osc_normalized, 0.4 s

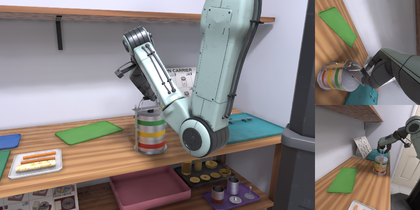R 452 -204 217, -22 -45 -86, 88 -47 3, 13, tips 19 33 149, 21 79 150, 8 52 89, -13 49 79. Base. Camera -114 542 433, 56 -79 -26, -82 -58 1

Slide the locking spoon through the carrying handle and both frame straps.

[0.001, -0.038, 0.120, 0.005, -0.027, 0.000, 0.78, 0.000, 0.000, 0.000, 0.000, 0.000, 0.000, 0.000, 0.000, 0.000, 0.000, 0.000, 0.000, 0.000, 0.000, 0.000]
